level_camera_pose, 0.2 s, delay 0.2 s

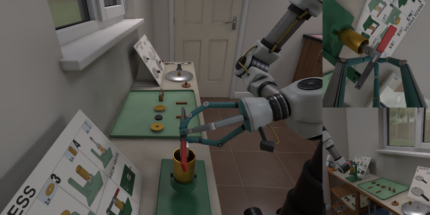R 45 301 401, -94 33 7, -32 -95 4, 15, tips 0 -23 199, 8 5 197, -7 5 196. Base. Camera 525, -2 50 87, 100 4 0
R511575350406533507468405504015t500500500i500500500m500500500 B500500500

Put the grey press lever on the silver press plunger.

R511577350405530507470405503000t500525492i501486498m499486497
